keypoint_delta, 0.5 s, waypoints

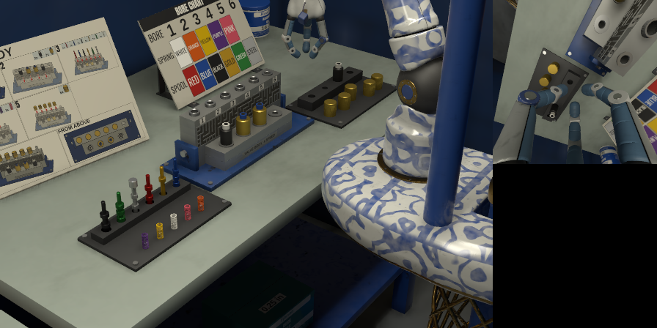R 135 765 1788, 1 100 0, -78 1 62, 26, tips 0 -21 147, 18 10 147, -18 10 146. Base. Camera 938, 0 52 86, 100 1 0

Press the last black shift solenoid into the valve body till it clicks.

R594556627499500501499500501t500501500i500500500m500500500 B500500500
